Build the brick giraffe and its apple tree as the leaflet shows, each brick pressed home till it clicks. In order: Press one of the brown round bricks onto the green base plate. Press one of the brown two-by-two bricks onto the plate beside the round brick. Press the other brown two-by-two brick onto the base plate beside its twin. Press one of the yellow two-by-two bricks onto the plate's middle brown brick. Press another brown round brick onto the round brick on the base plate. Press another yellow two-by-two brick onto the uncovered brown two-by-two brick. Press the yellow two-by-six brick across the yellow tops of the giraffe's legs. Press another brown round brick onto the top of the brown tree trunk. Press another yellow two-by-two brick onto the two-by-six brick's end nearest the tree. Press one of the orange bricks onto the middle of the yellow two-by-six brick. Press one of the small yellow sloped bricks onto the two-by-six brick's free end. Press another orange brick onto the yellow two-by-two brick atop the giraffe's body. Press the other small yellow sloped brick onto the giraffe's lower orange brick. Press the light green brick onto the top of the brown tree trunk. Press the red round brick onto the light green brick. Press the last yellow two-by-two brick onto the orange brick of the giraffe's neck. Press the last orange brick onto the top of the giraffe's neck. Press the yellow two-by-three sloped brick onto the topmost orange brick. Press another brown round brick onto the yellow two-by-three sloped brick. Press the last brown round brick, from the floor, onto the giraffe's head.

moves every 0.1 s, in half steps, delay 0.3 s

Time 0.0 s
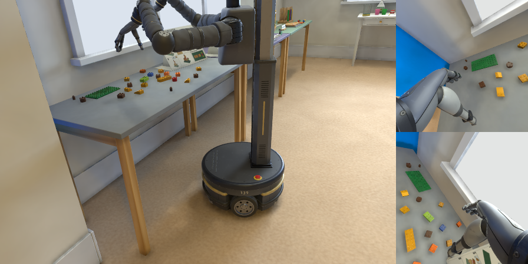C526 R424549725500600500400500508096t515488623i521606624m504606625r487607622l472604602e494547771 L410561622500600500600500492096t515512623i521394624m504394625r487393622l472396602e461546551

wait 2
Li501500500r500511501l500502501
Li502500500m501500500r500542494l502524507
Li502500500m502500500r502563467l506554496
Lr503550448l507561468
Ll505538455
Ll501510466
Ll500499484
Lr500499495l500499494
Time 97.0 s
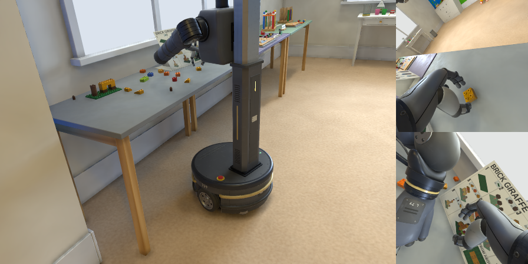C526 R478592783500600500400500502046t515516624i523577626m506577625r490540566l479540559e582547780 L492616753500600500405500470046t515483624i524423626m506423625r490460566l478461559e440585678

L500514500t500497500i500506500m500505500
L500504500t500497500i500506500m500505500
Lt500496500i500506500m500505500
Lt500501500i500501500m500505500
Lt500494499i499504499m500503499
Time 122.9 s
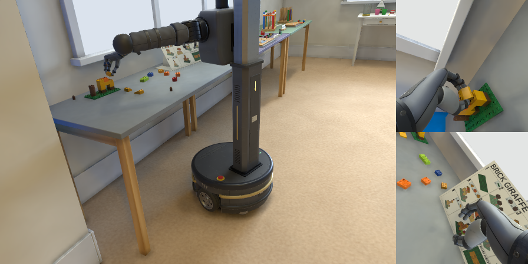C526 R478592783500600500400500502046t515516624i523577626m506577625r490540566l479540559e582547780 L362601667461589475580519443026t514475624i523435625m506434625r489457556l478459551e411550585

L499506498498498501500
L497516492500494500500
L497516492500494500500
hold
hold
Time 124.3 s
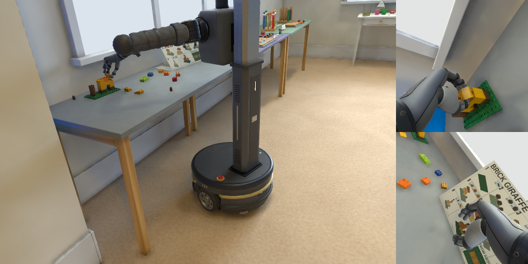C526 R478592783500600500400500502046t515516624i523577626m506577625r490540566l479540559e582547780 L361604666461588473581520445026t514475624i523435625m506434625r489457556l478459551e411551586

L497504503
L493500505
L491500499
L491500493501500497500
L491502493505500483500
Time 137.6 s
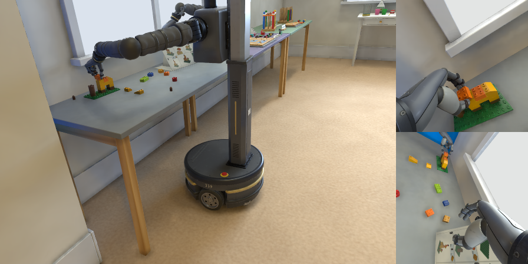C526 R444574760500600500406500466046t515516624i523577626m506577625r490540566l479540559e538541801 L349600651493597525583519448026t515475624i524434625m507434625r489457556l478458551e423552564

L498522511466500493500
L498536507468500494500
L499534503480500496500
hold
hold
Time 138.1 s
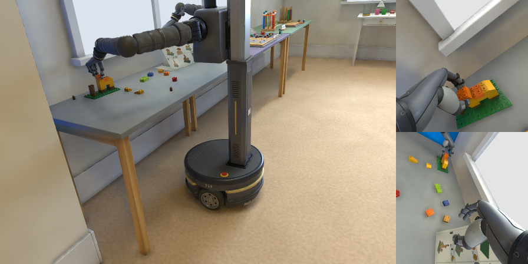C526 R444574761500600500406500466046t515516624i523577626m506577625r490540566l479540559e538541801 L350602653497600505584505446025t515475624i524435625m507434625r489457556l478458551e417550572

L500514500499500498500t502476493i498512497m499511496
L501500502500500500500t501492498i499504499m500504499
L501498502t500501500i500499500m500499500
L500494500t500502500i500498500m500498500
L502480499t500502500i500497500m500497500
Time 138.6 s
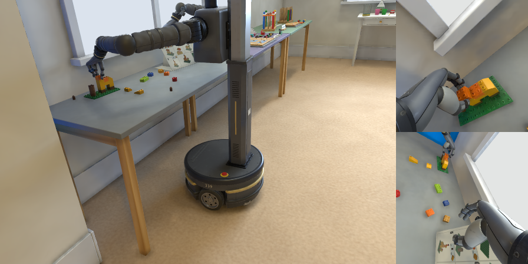C526 R444574760500600500406500466046t515516624i523577626m506577625r490540566l479540559e538541801 L350602653498600500584502446026t515475624i523435625m507434625r489457556l478458551e416549573

L503462503t500503500i500496500m500496500
L517452519t500507500i500491500m500492500r500501504l501502504
L535452539t500505500m500492500l500501503
L557468561500498500500r500502507l501502506e486484522
L574488567499498498500m499498500r500500504l500501503e485486524
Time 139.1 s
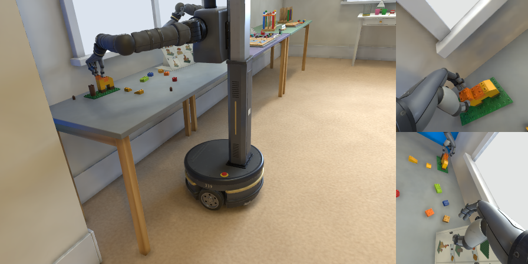C526 R444574760500600500406500466046t515516624i523577626m506577625r490540566l479540559e538541801 L350597654497600500584502446035t514479624i524430625m507429625r489457556l478458551e416548573

L591498543501498497500r500500504l500500503
L599502504501498497500l501500502
L596512465t501500501r500500502l501500502
L582528442499498498500
L557556451r500501501l500500501
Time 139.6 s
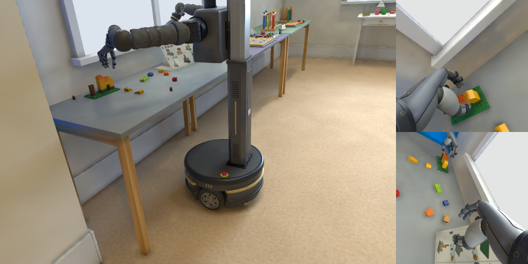C526 R444574761500600500406500466046t515516624i523577626m506577625r490540566l479540559e538541801 L370591667498600500585502447046t514484624i524423625m506423625r490459563l478460557e415545574

L534580469499498496500
L516582486r500501501
L506570494
L503550497
L502534499e498504501
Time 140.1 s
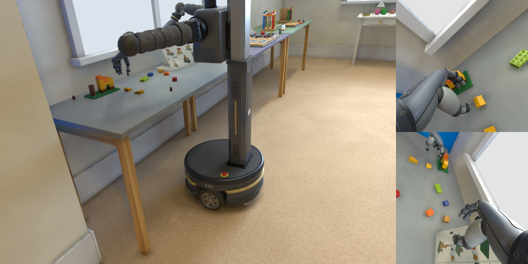C526 R444574760500600500406500466046t515516624i523577626m506577625r490540566l479540559e538541801 L386605656500600500586500448046t515484625i524423625m506423625r490460565l478461559e423551564

L500516500
L500504500
hold
hold
hold
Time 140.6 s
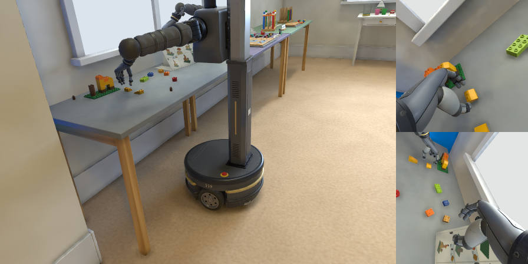C526 R444574761500600500406500466046t515516624i523577626m506577625r490540566l479540559e538541801 L387615656500600500586500448046t515484625i524423625m506423625r490460566l478460559e422552564

L500522500502500499500t500495500i500505500m500505500
L501542502
L501540502t500494500i500505500m500505500
L500526500t500495500i500505500m500505500
L500512500t500495500i500505500m500505500
Lt500495500i500505500m500505500
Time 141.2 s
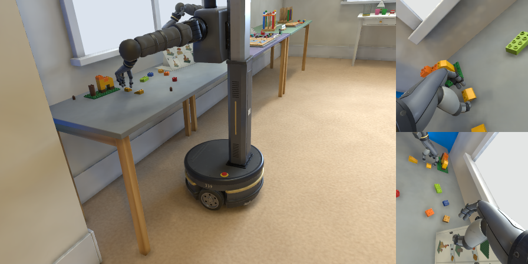C526 R444574760500600500406500466046t515516624i523577626m506577625r490540566l479540559e538541801 L387621656500600501586500448036t515479625i524428625m506428625r490460566l478460559e422555565

Lt500499500i500505500m500505500
Lt501488497i499505499m500505499r500500499
Lt502475492i499510497m500509496r500500497l501500498
Lt503465487i498514495m500513494
Lt503468488i498515495r500500497l501499497
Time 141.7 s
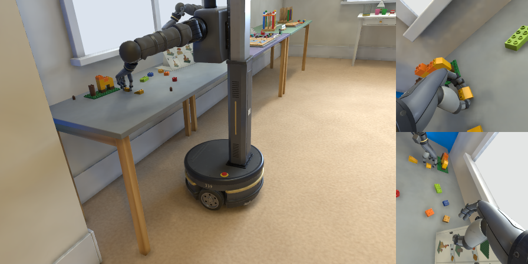C526 R444574760500600500406500466046t515516624i523577626m506577625r490540566l479540559e538541801 L387623656500600501586500448029t515477625i524433626m506433626r490460566l478460559e422555565

L500498500t503468487i498517494m499516493r500500497
L500480500l501500498
L500458500499502503500t503468488r500500497l500500498
L494434500499502509500
L482416502496500514500i498517495r500499497l500500498
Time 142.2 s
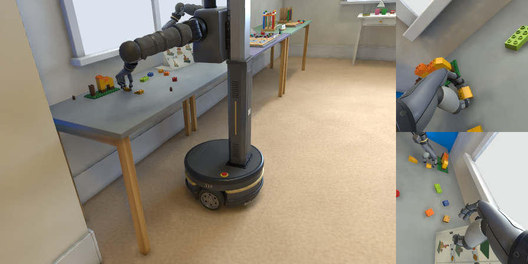C526 R444574760500600500406500466046t515516624i523577626m506577625r490540566l479540559e538541801 L387622656500600501586500448025t515473624i524433625m506432625r490460562l479460556e422555565

L454416503496502518500e494472502
L430428505495504521500r500499498l500499498e488474513
L412448507495502521500
L407470507496502518500
L417484505496502514500r500499499l500499499
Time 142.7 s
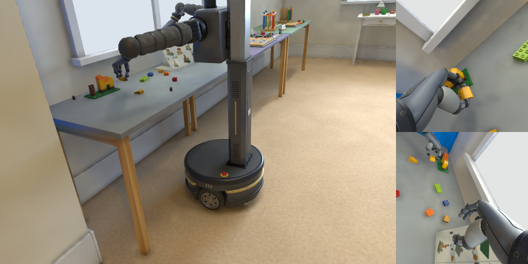C526 R444574760500600500406500466046t515516624i523577626m506577625r490540566l479540559e538541801 L379603657488599498584509447025t515473624i524433625m506433625r490459558l478460553e421549565

L433492502498502511500
L458504502
L482516502501502504500t504467487r500498499
L494514500
hold
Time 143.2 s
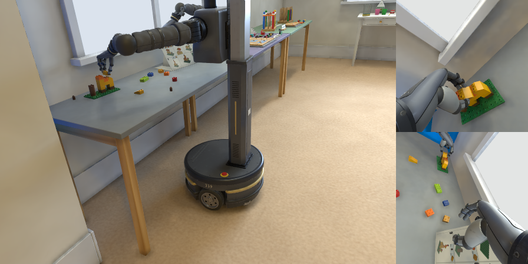C526 R444574761500600500406500466046t515516624i523577626m506577625r490540566l479540559e538541801 L357597658475597495581518445025t515473624i524433625m506433625r490458556l478458551e417549571

hold
hold
hold
L499504504503502501500
L498508505503504503500
L497508503503504503500
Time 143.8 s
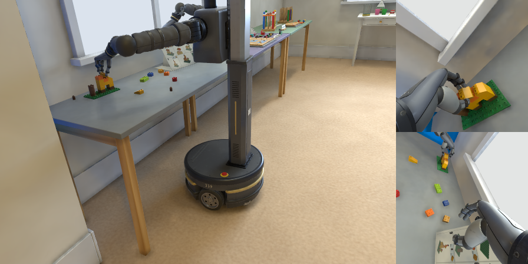C526 R444574760500600500406500466046t515516624i523577626m506577625r490540566l479540559e538541801 L356599658474596496581519444025t515473624i524433625m506433625r490457556l478458551e417550571

L497508503
L495504504
L493502505
L491502499
L491504493501500497500
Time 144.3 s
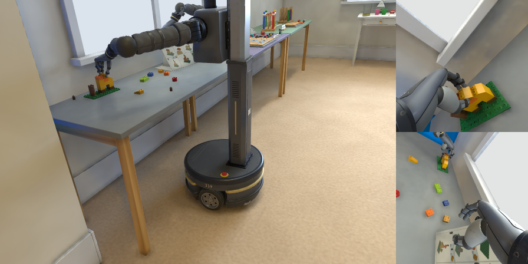C526 R444574760500600500406500466046t515516624i523577626m506577625r490540566l479540559e538541801 L355600659472596498579522443025t515473624i524433625m506433625r490457556l478458551e417551571

L489506491503500484500
L487510494504500469500
L489526498507500464500
L493540498506500468500e492498513
L497538499504500480500t505468488i497518494m499515494
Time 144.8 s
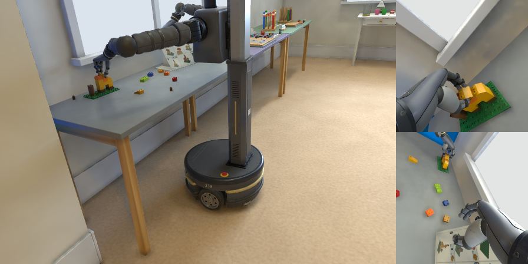C526 R444574760500600500406500466046t515516624i523577626m506577625r490540566l479540559e538541801 L353601659480598500580516443025t516473624i524433625m506433625r490457556l478458551e416550572

Lt503468487i497517494
hold
hold
L502516499499500498500t503475492i499512497m500511496
L503500501500500500500t501491498i500504499m500504499
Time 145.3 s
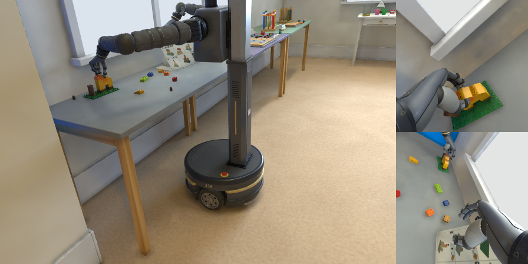C526 R445574760500600500406500466046t515516624i523577626m506577625r490540566l479540559e538540801 L353602659497600505582505443025t515473624i523433625m505433624r490457556l478458551e415549574

L501498502t500501500i500499500m500499500
L501494502t500502500i500498500m500498500
L503478501t500503500i500497500m500497500
L506462506t500503500i500496500m500497500
L528470526500496500500t500509500i500493500m500493500r500502504l501502503
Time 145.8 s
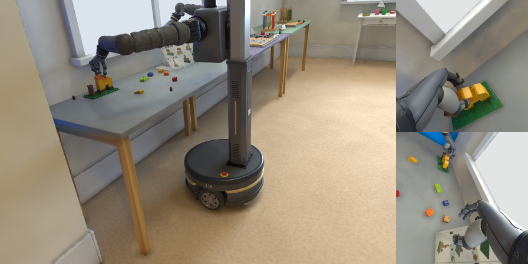C526 R444574760500600500406500466046t515516624i523577626m506577625r490540566l479540559e538540801 L353602659498600505582505443029t515475624i524431625m505431625r490457556l478458551e415548574

L554488553498492501500t500507500i500494500l500501503
L575508571497490499500m501496500r500502507l500501504e479498537
L583520581497488499500t501501500r500501504e473502552
L586526584497486499500r500500504l501502504e470510566
L588526584497484499500r500500502e469514576
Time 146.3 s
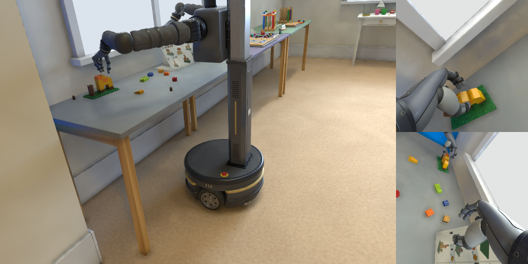C526 R444574760500600500406500466046t515516624i523577626m506577625r490540566l479540559e538541801 L361596667497600504584505447045t514484624i524424625m505424625r490459559l478459554e413547578

L588526582499484498500r500500502l501501503e471516588
L586526582499484496500r500500502e475518598
L585528581497484497500e479518605
L579528576497486499500r500501501l500500501e487518602
L564532562499490498500e496524586
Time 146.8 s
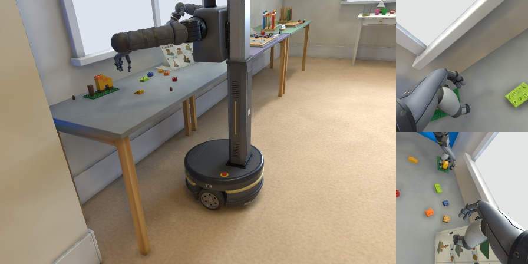C526 R444574760500600500406500466046t515516624i523577626m506577625r490540566l479540559e538540801 L385603689498600502591503459046t515484624i524423625m506423625r490459565l479461559e405551600

L547534545499494498500e501522565
L527536524499496498500
L510532509
L503518501500498500500
hold
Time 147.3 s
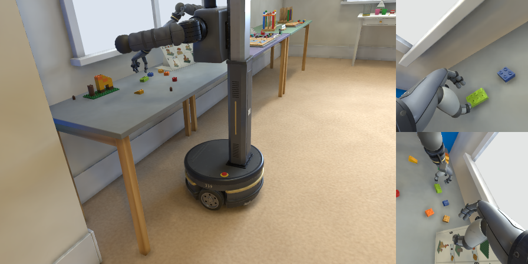C526 R444574761500600500406500466046t515516624i523577626m506577625r490540566l479540559e538541801 L402612706500600500595500468046t515484624i524423625m506423625r490460566l479461560e404556620

L500500500
hold
hold
hold
L502520499500502500500t500495500i500505500m500504500
L504538499
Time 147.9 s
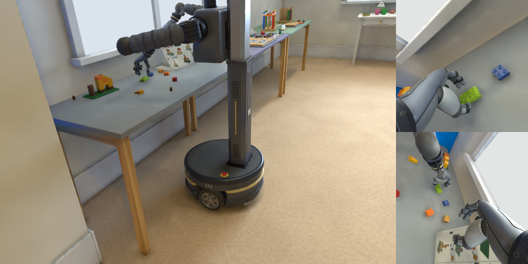C526 R444574761500600500406500466046t515516624i523577626m506577625r490540566l479540559e538541801 L403615707500600500595500469046t515484624i524423625m506423625r490460566l479461560e404558621

L502538499i500505500m500504500
L500526500t500497500i500505500m500504500
L500514500t500497500i500505500
Lt500497500i500505500m500504500
Lt500497500i500505500m500504500
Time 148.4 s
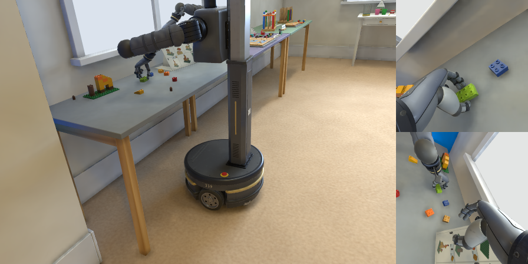C526 R444574761500600500406500466046t515516624i523577626m506577625r490540566l479540559e538541801 L403623706500600500595500469034t515479624i524430625m506429625r490460566l479461560e405562621

Lt500496500i500502500
Lt500501500i500499500m500504501
Lt500495499i499504499m500502500
Lt501482495i499510497m500507497r500499498l500499498
L500496500t503470490i498515495m499512494r500500497l501500497
L499480498t503468489i498516495m499513494r500500497l501500497
